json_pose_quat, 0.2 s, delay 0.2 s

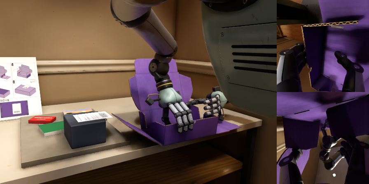R 571 -238 90, -5 99 -14, -99 -3 13, 101, tips 0 -61 145, 23 58 147, 0 58 147, -23 58 147. L 489 -88 43, -44 -11 -89, 89 3 -45, 66, tips 0 43 145, 23 -41 146, 0 -41 146, -23 -41 146. Base. Camera -108 340 321, 89 -41 -20, -41 -91 2
{"right": {"position": [0.571, -0.238, 0.090], "rotation": [0.419, -0.511, 0.555, 0.505], "gripper": 0.101, "thumb": [0.000, -0.061, 0.145], "index": [0.023, 0.058, 0.147], "middle": [0.000, 0.058, 0.147], "ring": [-0.023, 0.058, 0.147]}, "left": {"position": [0.489, -0.088, 0.043], "rotation": [0.125, -0.667, -0.708, 0.198], "gripper": 0.066, "thumb": [0.000, 0.043, 0.145], "index": [0.023, -0.041, 0.146], "middle": [0.000, -0.041, 0.146], "ring": [-0.023, -0.041, 0.146]}, "base": [0.000, 0.000, 0.000]}

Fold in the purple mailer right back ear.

{"right": {"position": [0.568, -0.239, 0.079], "rotation": [0.424, -0.507, 0.555, 0.506], "gripper": 0.066, "thumb": [0.000, -0.038, 0.145], "index": [0.023, 0.047, 0.148], "middle": [0.000, 0.046, 0.148], "ring": [-0.023, 0.046, 0.148]}, "left": {"position": [0.489, -0.088, 0.042], "gripper": 0.069, "thumb": [0.000, 0.044, 0.145], "index": [0.023, -0.043, 0.146], "middle": [0.000, -0.043, 0.146], "ring": [-0.023, -0.043, 0.146]}}
